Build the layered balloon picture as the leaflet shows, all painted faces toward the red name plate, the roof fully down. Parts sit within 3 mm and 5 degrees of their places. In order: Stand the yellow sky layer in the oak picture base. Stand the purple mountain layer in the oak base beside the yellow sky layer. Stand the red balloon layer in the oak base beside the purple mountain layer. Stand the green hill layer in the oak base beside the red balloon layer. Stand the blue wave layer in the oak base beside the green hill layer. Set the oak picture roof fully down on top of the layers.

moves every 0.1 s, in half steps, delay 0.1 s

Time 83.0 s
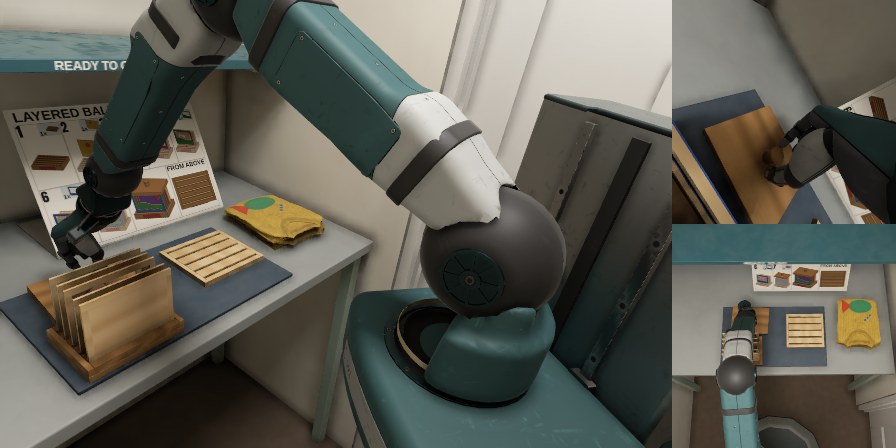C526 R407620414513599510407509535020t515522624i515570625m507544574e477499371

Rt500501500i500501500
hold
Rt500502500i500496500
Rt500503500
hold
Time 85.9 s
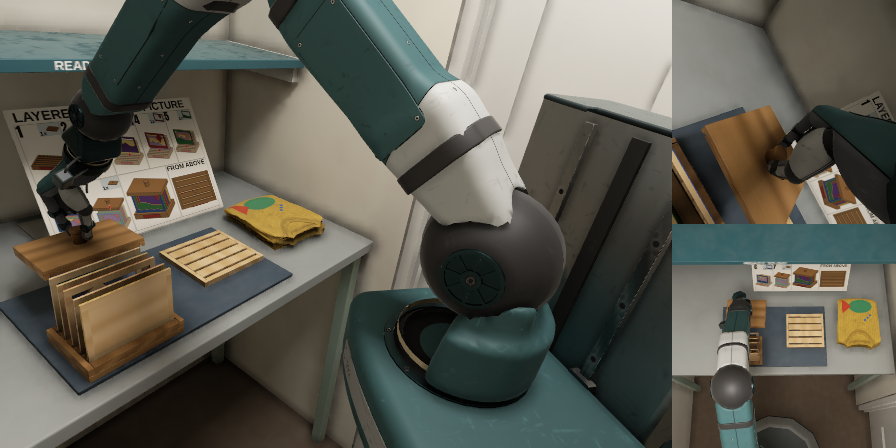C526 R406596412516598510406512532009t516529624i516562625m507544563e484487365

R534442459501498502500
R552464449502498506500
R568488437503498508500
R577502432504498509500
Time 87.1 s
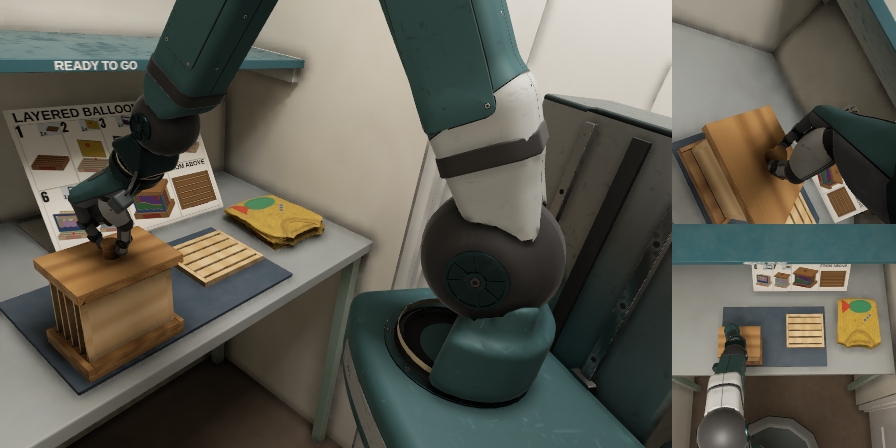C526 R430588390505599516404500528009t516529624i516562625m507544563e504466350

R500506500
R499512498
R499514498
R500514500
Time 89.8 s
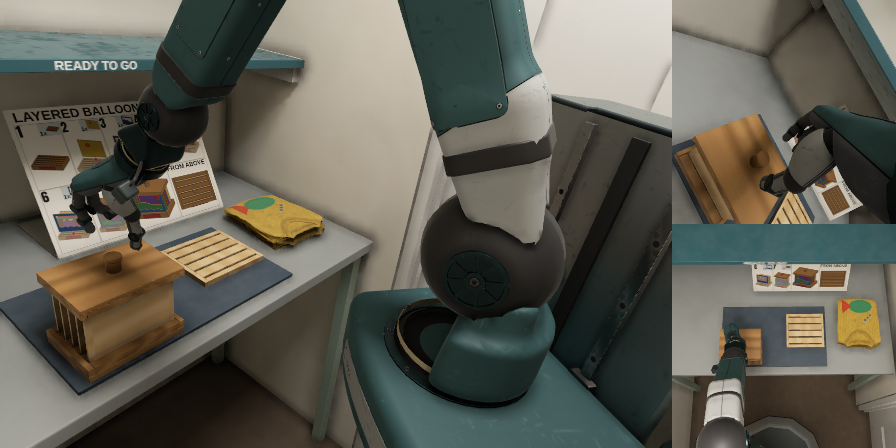C526 R431583389501598517404496529042t515508624i515586625m506544574e508464348

R526462485508508531500
R528466487510508530500
R523474490508506524500
R515484494505504516500
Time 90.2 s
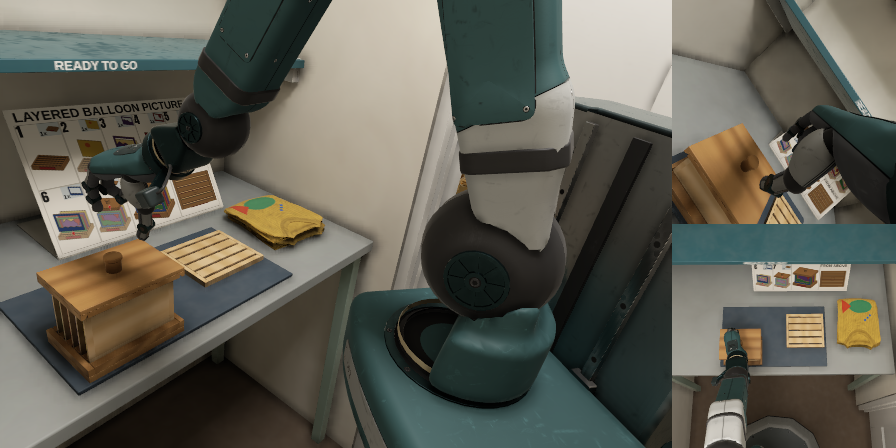C526 R436575387482596523409475533042t515508624i515586625m506544574e517460343

R506492495502502509500
hold
hold
hold
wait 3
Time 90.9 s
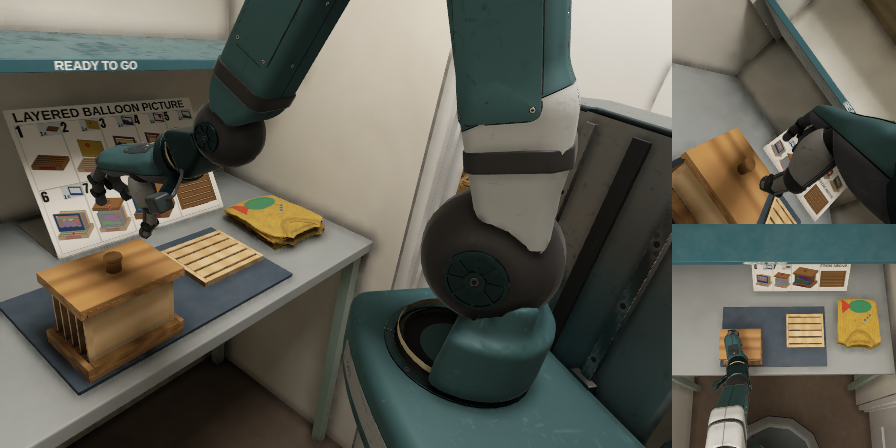C526 R437573386475593526412467534042t515508624i515586625m506544574e519459342

R500500500501500502500
hold
R500500500500500500500
hold
hold
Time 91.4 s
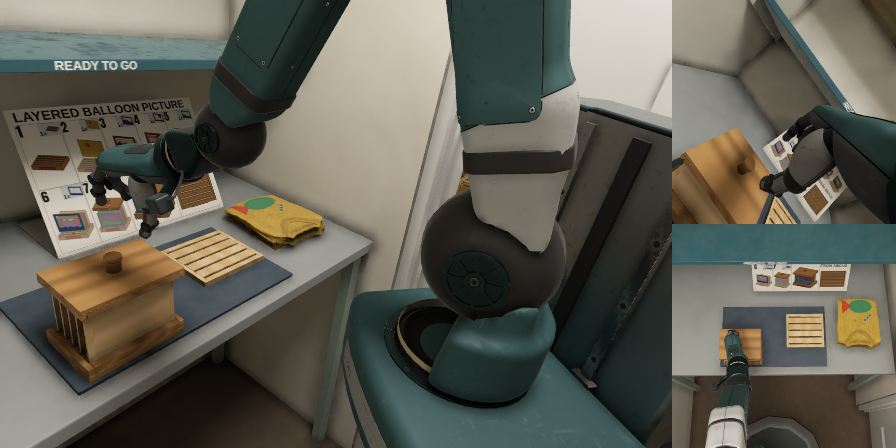C526 R438573386475593526412467534042t515508624i515586625m506544574e519459342

hold
hold
hold
hold
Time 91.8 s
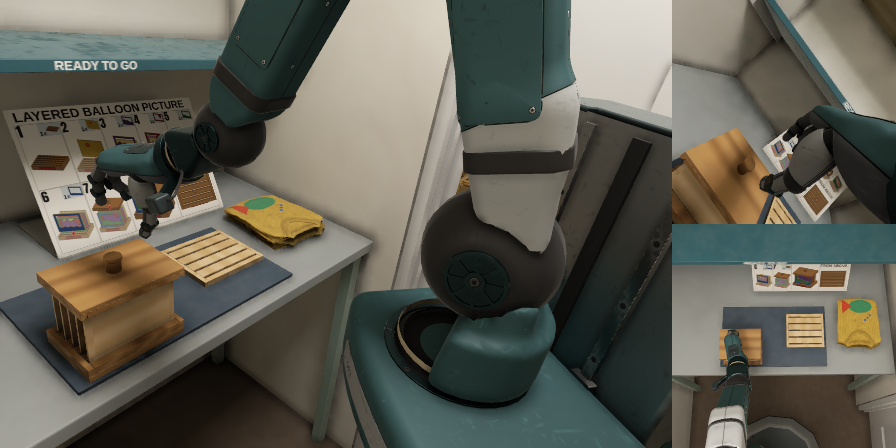C526 R437573386475593526412467534042t515508624i515586625m506544574e519459342

done
